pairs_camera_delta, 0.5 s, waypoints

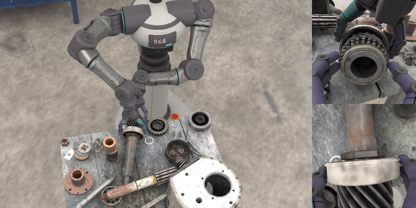R -85 99 1606, 9 84 54, -98 -1 19, 77, tips 0 -45 96, 8 42 97, -8 44 97. L -77 56 1637, -9 87 -48, -100 -9 2, 55, tips 0 33 96, 8 -33 97, -8 -33 97. Camera 1394, 3 -61 -80

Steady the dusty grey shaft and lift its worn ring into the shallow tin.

R: position x=+0 y=+0 z=+0 rotation rx=-0.4 ry=+0.2 rz=-0.1 grip=-15 thumb thumb_x=+0 thumb_y=+23 thumb_z=+2 index index_x=+0 index_y=-19 index_z=+2 middle middle_x=+0 middle_y=-19 middle_z=+2 | L: position x=+0 y=+0 z=+0 rotation rx=+0.7 ry=+0.4 rz=+0.3 grip=-3 thumb thumb_x=+0 thumb_y=+0 thumb_z=+0 index index_x=+0 index_y=+4 index_z=-1 middle middle_x=+0 middle_y=+0 middle_z=+0
